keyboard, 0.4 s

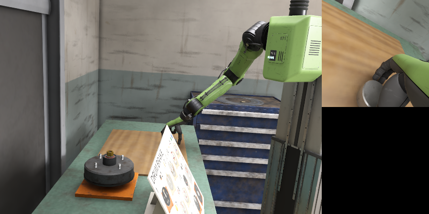R 90 524 1517, 0 100 0, -91 0 41, 67, tips 15 6 125, 23 88 126, 6 88 126, -10 41 66. Base. Camera 1380, 1 22 97, 100 -6 0

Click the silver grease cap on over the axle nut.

> f3 q2 x4 thumb 0 3 0 index 0 -4 0 middle 0 -3 0
